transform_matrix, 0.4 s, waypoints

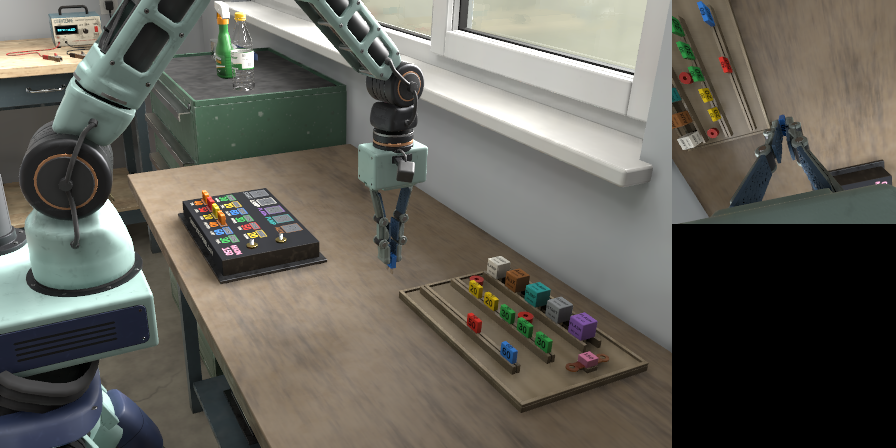R 506 6 127, 0 -2 -100, -100 1 0, 8. Base. Camera -14 -897 645, 38 83 -41, 91 -42 0
matrix: -0.006 -1.000 0.000 0.506 -1.000 0.006 -0.016 0.006 0.016 0.000 -1.000 0.127; gripper: 0.008
base: 0.000 0.000 0.000

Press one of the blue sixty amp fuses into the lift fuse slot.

matrix: -0.005 -1.000 0.000 0.441 -1.000 0.005 -0.007 0.137 0.007 0.000 -1.000 0.127; gripper: 0.000
